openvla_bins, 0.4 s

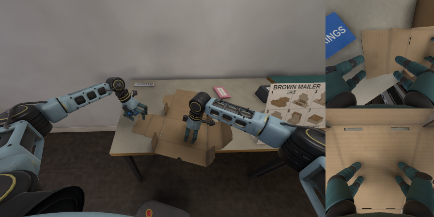R 147 129 620, -1 69 72, -26 69 -67, 79, tips 19 -48 131, 19 47 131, -19 46 131, -19 -47 131. L -129 48 654, 38 71 59, 88 -10 -46, 60, tips 19 38 120, 19 -38 120, -19 -38 120, -19 38 120. Base. Camera 553, 0 -69 -72

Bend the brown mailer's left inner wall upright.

128 128 128 128 128 128 173 128 128 129 128 127 128 128 129 128 128 128 128 135 142 139 128 127 129 135 128 128 128 128 128 128 128 128 128 128 128 128 128 128 128
